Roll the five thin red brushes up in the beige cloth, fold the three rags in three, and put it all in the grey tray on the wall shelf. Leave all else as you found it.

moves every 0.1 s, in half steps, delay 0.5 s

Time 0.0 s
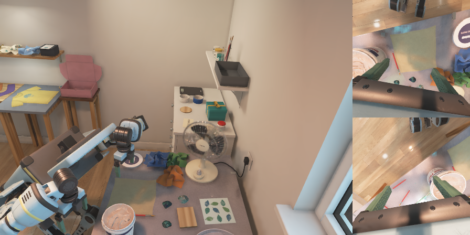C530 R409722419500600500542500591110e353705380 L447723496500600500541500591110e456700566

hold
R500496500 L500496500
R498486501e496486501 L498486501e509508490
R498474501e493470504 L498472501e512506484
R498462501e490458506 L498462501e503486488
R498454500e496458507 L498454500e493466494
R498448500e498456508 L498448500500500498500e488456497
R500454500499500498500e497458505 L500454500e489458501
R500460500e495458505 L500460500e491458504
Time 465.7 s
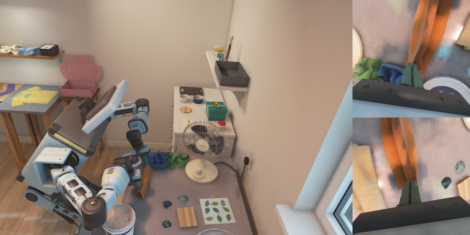C530 R462766504538592512592462497003e430714421 L467767552537592485408538503003e453709636

hold
hold
R498506500 L496508501
R496514501 L494516501
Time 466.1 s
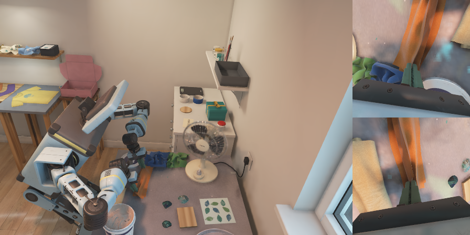C530 R459771504539591509592461496003e431717422 L464772552538591488408539503003e454712634

R496512501
hold
L500506502502498500500
hold
hold
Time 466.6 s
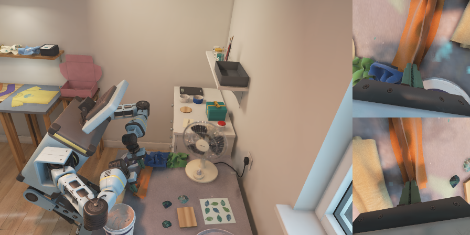C530 R458773504539591509592461496003e431718422 L463773552538591488408539503003e454713634

hold
hold
R498500500497500505517 L498500500503500505517
R494500501497500514500 L496498501503500511500
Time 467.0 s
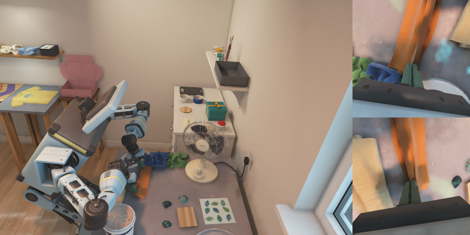C530 R458773504539591509592461496003e431718422 L463774553538592488408539503003e454713634

R492500500499500520500 L492498500503500519500
R488500499500502525500e504486507 L487500501502500527500
R485502501499502531500 L484504500503498530500
R487504501498500533500 L485504501504498532500
R487504501499500531500 L486504499503500532500
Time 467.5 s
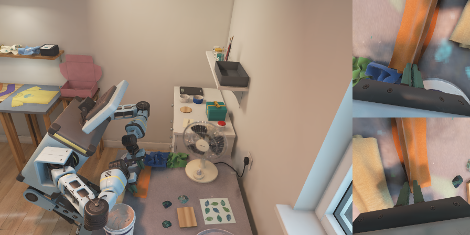C530 R457773504535593508594465497020e431718423 L462774553535593490406535503018e454713633

R488502499500500527500 L488504499502500527500
R494502501500500516500 L492502500500500516500
R498500501
hold
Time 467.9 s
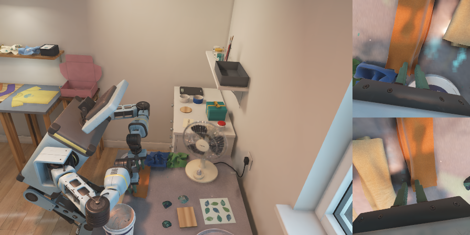C530 R454773504515599507599485496020e433716424 L460774553514599492401515503020e454714633

hold
hold
L497500497502500500500
L493502494
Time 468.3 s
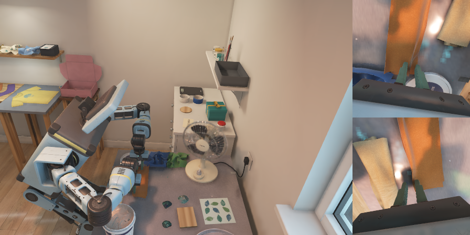C530 R453774504502600507600498496020e434716425 L458775553501600492400501503020e454715633

L491502494501500502500
L489502493e503494497
L485500492500500502500
L483500492
L489500493
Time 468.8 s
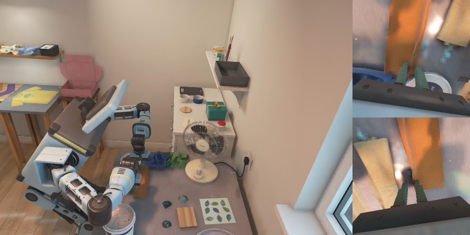C530 R453774504502600507600498496020e434716425 L457775552501600493400501503020e455715632

hold
hold
hold
R505494497503500503508 L506494501496500499508
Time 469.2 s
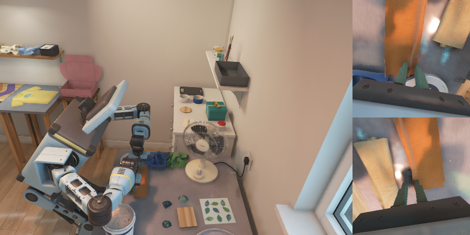C530 R453774504502600507600498496020e434716425 L455775551500600493400500503020e455715631

R512488495507500504500 L514488503492500500500
R517492496 L519490505
R521500499500500500500 L523496506500500500500
R523502499 L526500504
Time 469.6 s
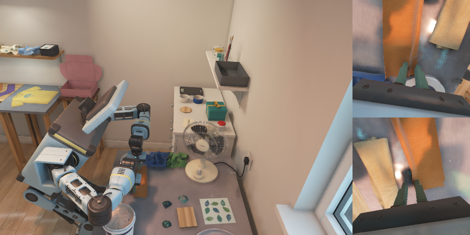C530 R453774504502600507600498496020e434716425 L454775550499600493400500503020e455715630

R521504499498500501500 L524502502504500501500
R515512499496500501500 L516512502504500501500
R508520500 L510520500504500499500
R504516499496500499500 L506516501
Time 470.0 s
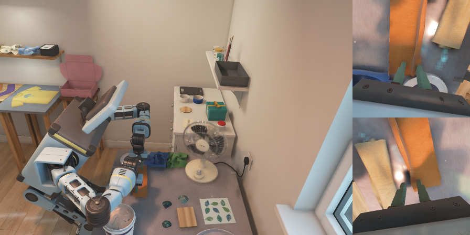C530 R456772504500600510600500496028e433716424 L457773551500599490400500503028e455715633

L502508500
R500502500
hold
hold
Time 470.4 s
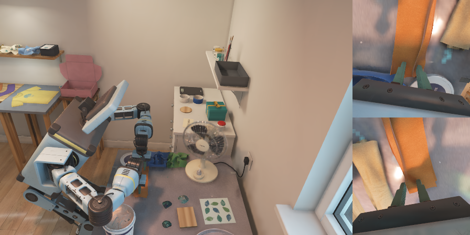C530 R459775503500600508600500496028e435717426 L461775551499600493400500504028e455716632

R499502489e491492487 L499504489
R496502474 L496504476
R492502457 L492504457
R489502444 L489504444
R489502436 L487504435
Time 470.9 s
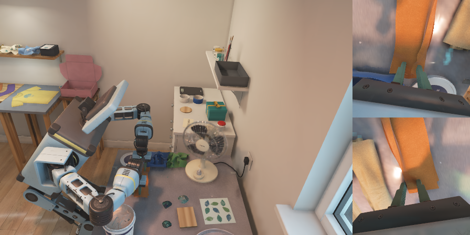C530 R459775503500600506600500496028e435717427 L462776551500600493400500504027e455716631

R487502435 L486504433
R488502439 L486504439
R490502448 L490504448
R495502464 L493504463
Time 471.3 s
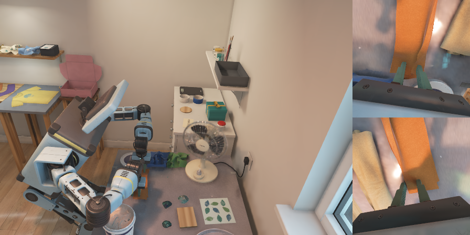C530 R458775497501600507600500496028e429716420 L461776545499600493400500504027e457716623

R498502477 L496504476
R499500489 L497504489
hold
R500502500
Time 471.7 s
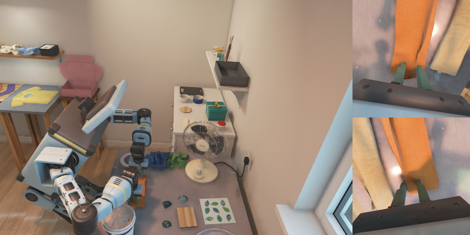C530 R456775484501600507600500496028e418717412 L458776532499600493400500504027e459717611

hold
R500498500502500500506 L500500500500500500512e500490500
R501482504504500501500 L501484506496500499500e500486516
R503466513506500499500 L502466515492500500500
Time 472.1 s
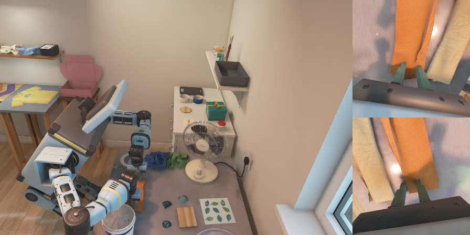C530 R455775480500600507600500496028e415717410 L457776528500600493400500503027e459717608

R506458524506502499500e509480504 L505456528492500500500
R506458534506504499500 L507452539494500501500
R508460543504504501500 L509454548494500501500
R508464549502504500500 L511456554494500501500
R509468554502506500500 L512460561494500501500
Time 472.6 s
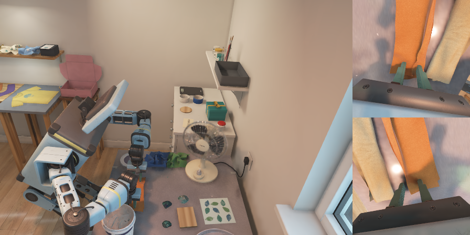C530 R455773480500600508600500496034e415716410 L457774529500600491400500504028e459715611

R508472558504506499500 L513462563494500501500
R511478563502506499500 L514468567
R512486569500506500500e552482550 L517476574
R512492575500508502500 L520482579e471492569
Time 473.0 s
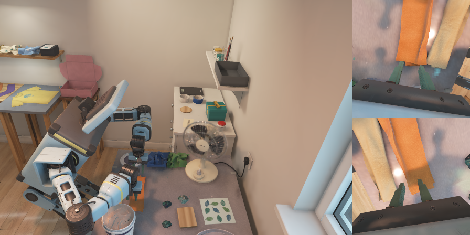C530 R457764488501599512600500494034e421712414 L459764537500599486400500504039e457711624

R514496578500508500500 L521486583e464490571
R514498578498508500500 L519486583
R514498578498508500500 L519486583
R511502579500508500500 L519490583
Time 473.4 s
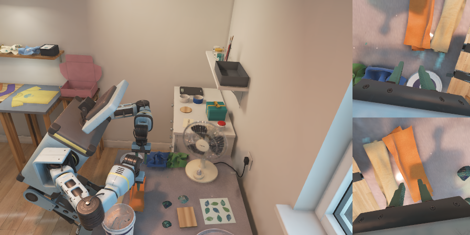C530 R459759501502599514599500490034e432709423 L462756551500598482400500504039e452709639

R513498580500510500500 L521488583
R513500580500510500500 L521488583
R513500581500508500500 L521490583
R512506585498510500500 L521496583
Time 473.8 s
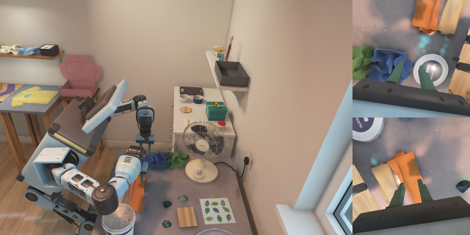C530 R461758518502599512599500484034e443706438 L466753569500598482400500504039e444708654

R511510587498512500500 L522502586
R512514592498512500500 L524506588e455500538
R512514594498512500500e512496600 L524506588
R512514594498512500500 L524506588
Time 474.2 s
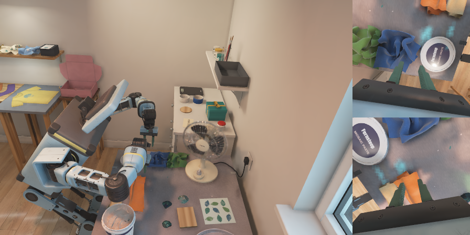C530 R464758535502599512597500477034e450706455 L470750587500598482400500504039e434709665

R511512587498512500500 L521508583
R505510555 L512506552
R502504519
L500500498502500500500
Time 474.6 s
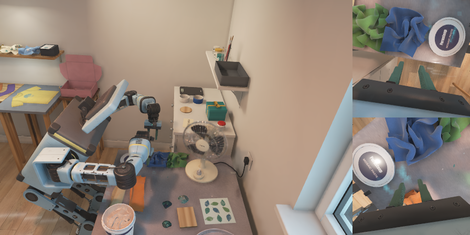C530 R467760554503600510595500469034e454706475 L475751606500598482400500504039e425710674

hold
R500502500500500500473
R498514501498498501500
R495528505496496501500
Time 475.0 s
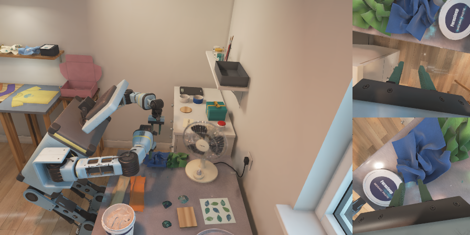C530 R468762569503600508593500463034e454707488 L478752620500598482400500504039e420711677

R492536506496496501500
R492534506498496501500
R495532503498496501500
R498532500
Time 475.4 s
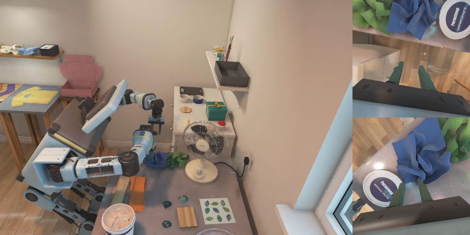C530 R468763569503600508593500463024e454707488 L478752620499599483400500504039e420711677

R498532500500500500500
R498528500
R500516500
hold
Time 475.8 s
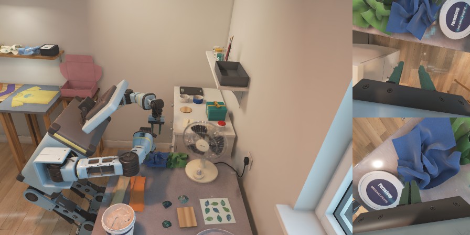C530 R467770570502600505594500466003e454711491 L478752620499599483400500504039e420711677

hold
hold
R501502488500496500500
R500504475500492500500
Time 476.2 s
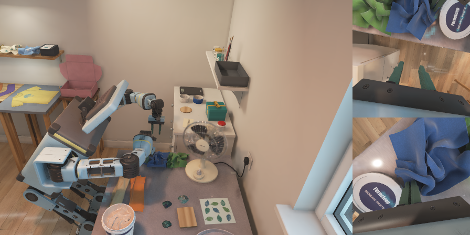C530 R467776570502600505594500466003e454714491 L478752619499599483400500504039e420711677

R500504465500488500500
R500502459500486500500
R500504457500486500500
R500504457500486502500
R499504454498486501500
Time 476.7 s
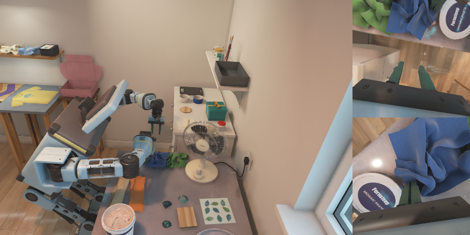C530 R467776568502600505595500468003e454714489 L478752620499599483400500504039e420711677

R495504452498486500500
R494504451500486500500
R495502453500488502500
R495504462500490502500
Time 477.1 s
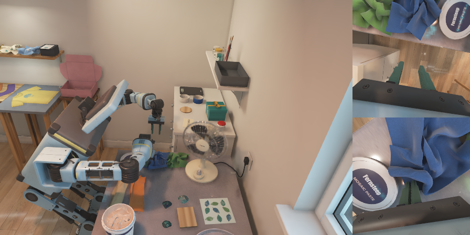C530 R467776560502600506597500477003e455714480 L478752619499599483400500504039e420711677

R496504474
R497502487500496500500
R499504494
hold
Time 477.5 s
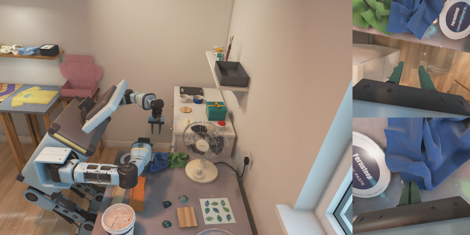C530 R466776551501600506599500487003e454714471 L478752619499599483400500504039e420711677

hold
R504484499
R507464498
R508452500
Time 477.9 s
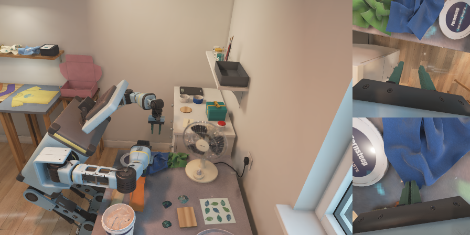C530 R465776546501600506600500492003e454714467 L478752620499599483400500504039e420711677

R508454500e499468504
R504470499
hold
hold
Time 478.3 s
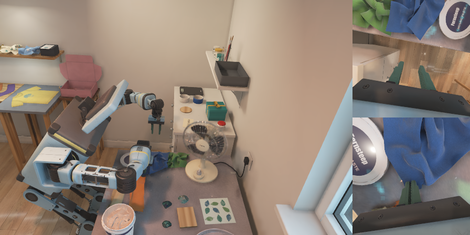C530 R466773546500600506600500492003e454712467 L478752619499599483400500504039e420711677

R502500500
R501502502500500500538
R499514504500498500500
R498526508498494500500
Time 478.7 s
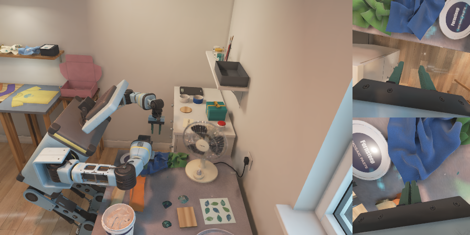C530 R467766546500600506600500492003e453708467 L478752620499599483400500504039e420711677

R498530510498494500500
R498528510500494500500
R499526504
R500522502
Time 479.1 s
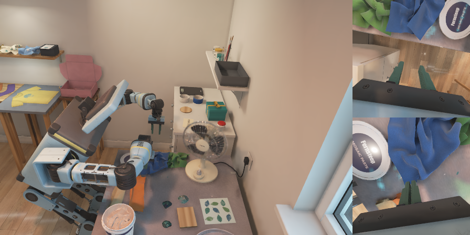C530 R467767546500600506600500492003e453708467 L478752619499599483400500504039e420711677

R500520500
R500516500
R500510500
hold
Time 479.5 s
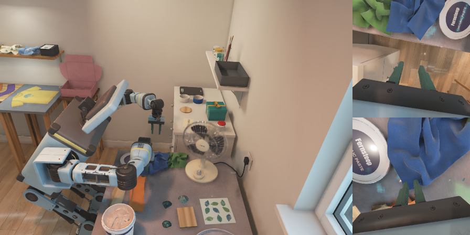C530 R467773548500600505600500496029e454712469 L478752620499599483400500504039e420711677

hold
hold
R500506500500498502497
hold
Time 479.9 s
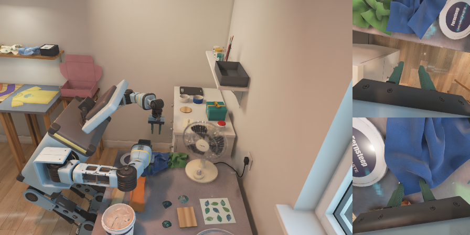C530 R467776548501600505600499496041e454713470 L478752619499599483400500504039e420711677

R498506500501500502497
hold
R498506500500500502497
hold
R498506500500500502497
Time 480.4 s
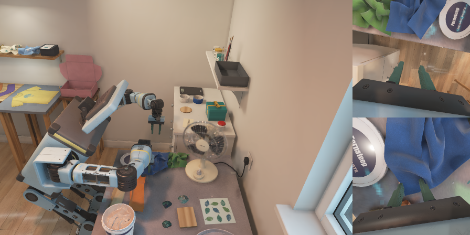C530 R467776548501600505600499497038e454713470 L478752619499599483400500504039e420711677

hold
R498506500500500502497
hold
R498506500500500502497
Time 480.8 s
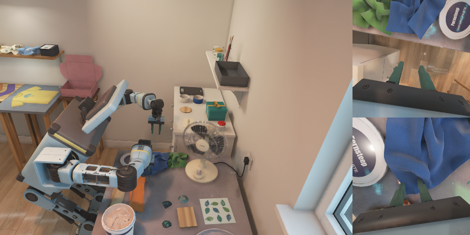C530 R467776548501600505600500497033e454713470 L478752619499599483400500504039e420711677

hold
R498506500502500500497
hold
R498506500500500502497
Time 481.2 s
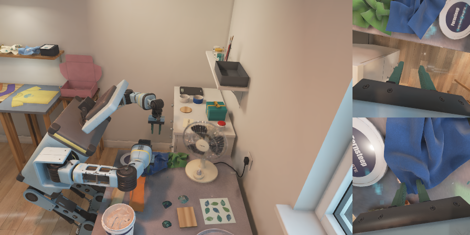C530 R467776548501600505600500497027e454713470 L478752619499599483400500504039e420711677

hold
R498506500500500502497
hold
R496506499500500502497
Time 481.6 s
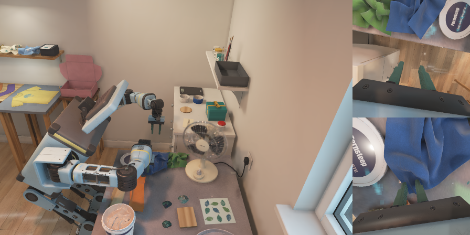C530 R467776548501600505600499497021e454713469 L478752619499599483400500504039e420711677

hold
R498506500500500502497
hold
R498506500502500500497
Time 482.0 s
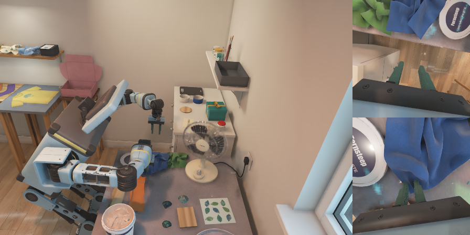C530 R467776548501600505600499497016e454713470 L478752619499599483400500504039e420711677

hold
R498506500500502502497
hold
R498506500500500502500
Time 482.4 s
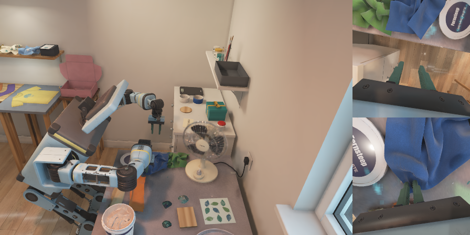C530 R467776548501600505600500497010e454713470 L478752619499599483400500504039e420711677

hold
hold
R498502500500500500504
R498498500
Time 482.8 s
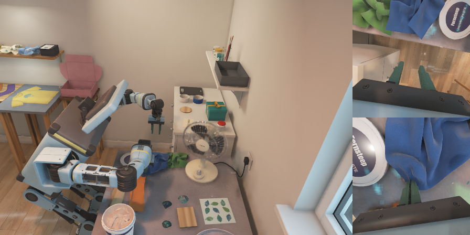C530 R467776548501600505600500496002e454713470 L478752619499599483400500504039e420711677

R500496500
hold
hold
hold
hold
